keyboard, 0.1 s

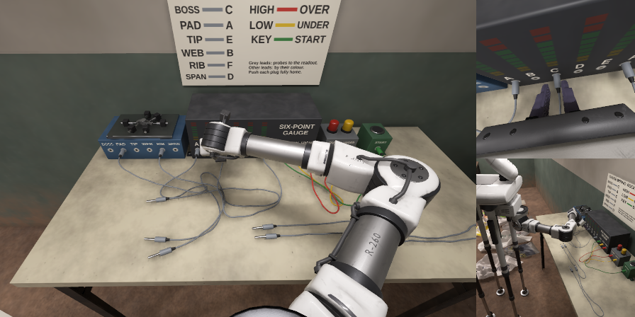R -54 496 556, -3 76 65, 100 -2 6, 22. Base. Head 20 44. Camera 1365, 0 69 72, 100 0 0

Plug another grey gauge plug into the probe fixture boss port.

> a4 r3 s8 q4
